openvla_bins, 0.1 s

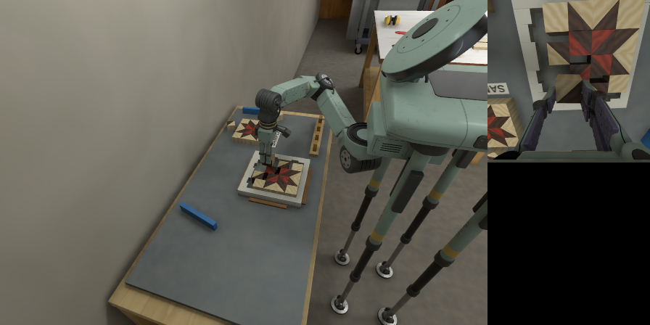R 96 -30 1031, 5 73 68, -36 65 -67, 41. Base. Camera 1647, -7 -73 -68

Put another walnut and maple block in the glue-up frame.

132 125 131 127 127 127 70 128 128 128
